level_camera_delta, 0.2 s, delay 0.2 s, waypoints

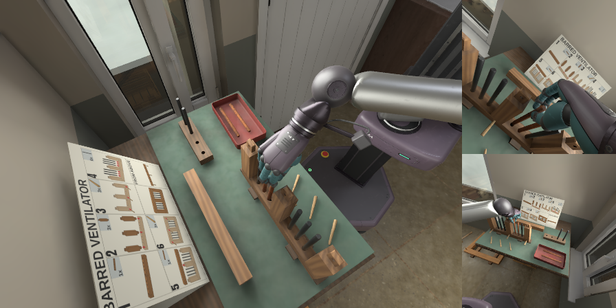R 79 506 240, -8 100 -4, -77 -9 -63, 3, tips 17 40 124, 22 58 124, 4 57 123, -10 40 66, -21 39 59. Base. Camera 707, -5 85 53, 100 6 0

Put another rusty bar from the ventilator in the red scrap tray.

R501489501500500500497t500508497i499497499m500495498r500500501l500500500 B499500500
